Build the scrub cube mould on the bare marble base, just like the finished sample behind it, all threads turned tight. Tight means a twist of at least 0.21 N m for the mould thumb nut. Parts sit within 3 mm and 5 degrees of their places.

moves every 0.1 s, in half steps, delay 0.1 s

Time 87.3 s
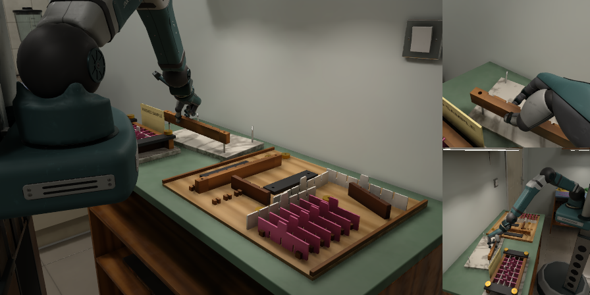C520 R464589568465588533569501572006t516529624i516555624m507545562e454482467

R511498515i505476488
R513498513
R513498511
R515498511
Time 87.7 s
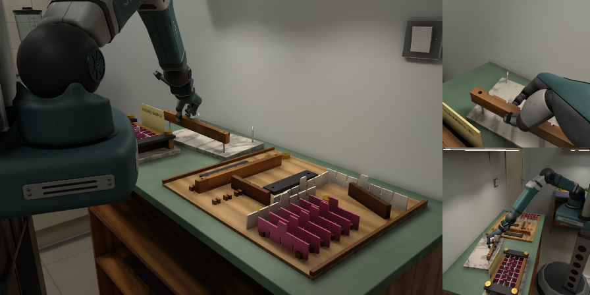C520 R465589569465588533569500572006t516529625i516555624m507545562e454483467

R515498511
R515498513500500498500
R515496511
R515498509
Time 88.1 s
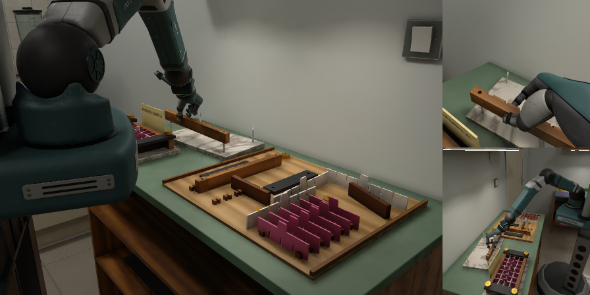C520 R466589570465588532569501573007t517528625i516554624m507545562e454484467

Rt503538484i504478489
hold
R512498505
hold
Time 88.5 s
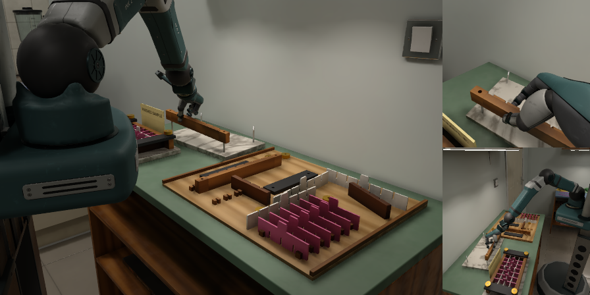C520 R466589571466588532569500572007t518528625i518554624m507545562e454484467

hold
R514498507506508504500
R518498507511512509500
R521498511511512509500
R523498513508510506500
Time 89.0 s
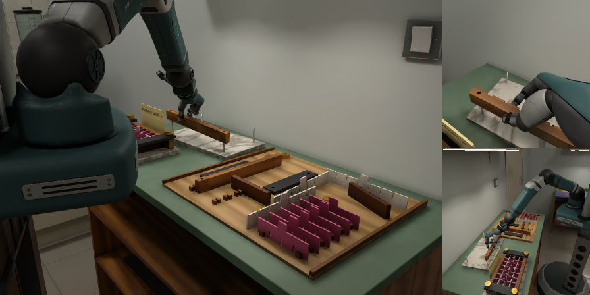C520 R467589571464585538572500569007t518527625i518553624m507545562e455485468

R527498516506508504500t502538484i504475485
R527498514506508504500
R529498516506508504500
R531498516508508504500
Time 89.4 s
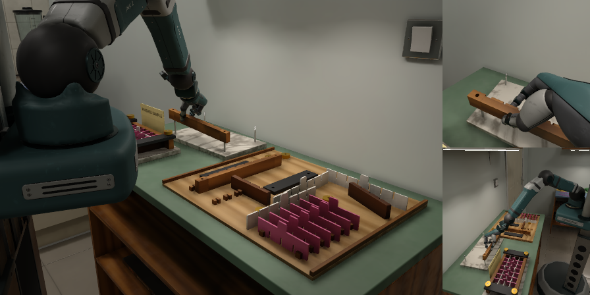C520 R469589574463583542576501565008t517525625i518551623m507545562e456487468

R531498516508508504500i504478488
R531498514508508504500
R531498514508508504500
R529498514508508504500
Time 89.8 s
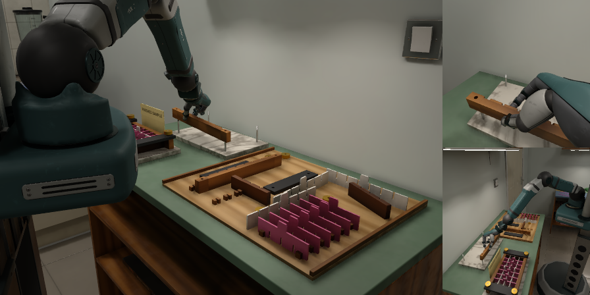C520 R472589576463580547579500562009t518523626i518549622m507545562e457489469

R527498512506506504500
R527498510506506502500
R526498508506506502500
R524498505
